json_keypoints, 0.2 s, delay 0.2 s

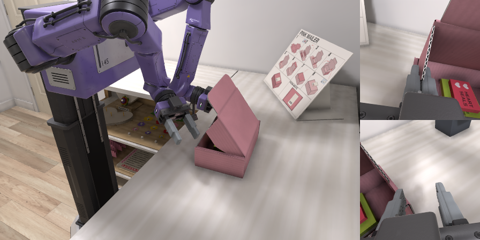R 426 -107 914, 72 -50 -48, -55 -83 6, 51. L 503 129 902, 98 1 -21, 1 -100 1, 6. Base. Camera 686 -688 1336, -38 78 -50, 91 42 -3
{"right": {"points": [340.2, -46.5, 972.0, 445.7, -77.3, 912.0, 406.8, -136.7, 916.4]}, "left": {"points": [385.7, 128.3, 926.5, 503.3, 116.4, 902.0, 503.0, 142.5, 901.6]}, "base": [0.0, 0.0, 0.000]}

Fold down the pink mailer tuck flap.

{"right": {"points": [372.7, -23.1, 1127.1, 427.8, -78.2, 1027.8, 361.6, -116.8, 1043.3]}, "left": {"points": [386.1, 127.4, 926.0, 503.5, 118.4, 900.9, 503.2, 138.4, 900.7]}}
